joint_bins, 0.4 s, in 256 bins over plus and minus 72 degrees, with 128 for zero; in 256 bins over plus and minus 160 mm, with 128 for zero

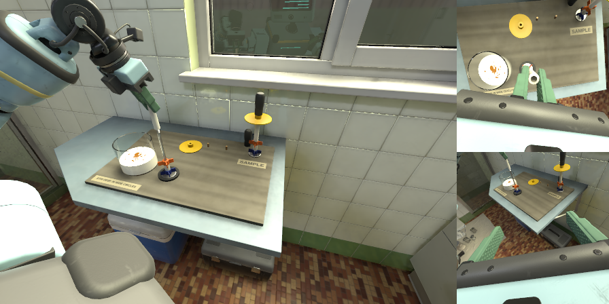R joints 89 25 -17 129 -93 85 2, 434 -57 288, 22 89 -39, 98 -21 5, 110. L joints 13 89 56 111 -89 100 25, 438 513 247, 44 4 -90, 9 -100 1, 15. Torso joints 295. Base. Camera 214 58 432, 62 54 -58, 66 -75 0

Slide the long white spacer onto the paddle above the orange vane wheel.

128 128 128 128 128 128 128 255 128 126 127 130 127 127 128 32 128 128 128 128
